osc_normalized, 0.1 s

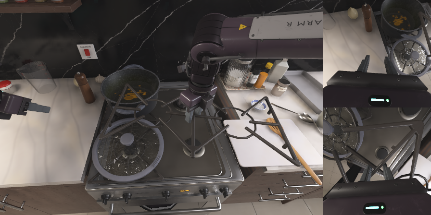R 485 -101 1084, 0 0 -100, 59 -81 0, 32. L 480 404 1128, 55 -18 -81, -30 -96 1, 44. Base. Head 0 46. Camera 138 10 1486, 69 0 -72, 0 -100 1

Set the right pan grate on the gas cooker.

[-0.001, -0.010, -0.001, 0.000, 0.000, 0.000, 1.00, 0.000, -0.011, 0.004, 0.000, 0.000, 0.000, 0.21, 0.001, -0.005, -0.002, 0.000, 0.000]
